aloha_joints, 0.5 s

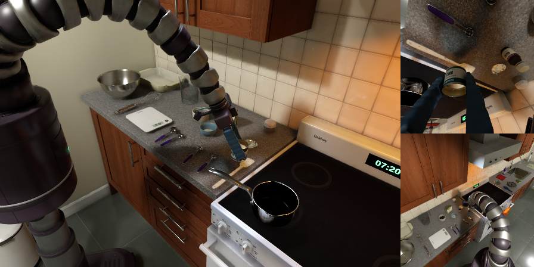R joints 22 23 -21 17 3 6 32, 748 -7 82, 43 -9 -90, 22 97 1, 59. Torso joints 357. Camera 430 -801 688, 17 82 -55, 98 -20 0
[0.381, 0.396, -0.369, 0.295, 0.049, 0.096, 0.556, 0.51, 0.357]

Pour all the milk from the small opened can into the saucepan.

[0.452, 0.415, -0.365, 0.232, -0.237, 0.197, 1.051, 0.43, 0.357]
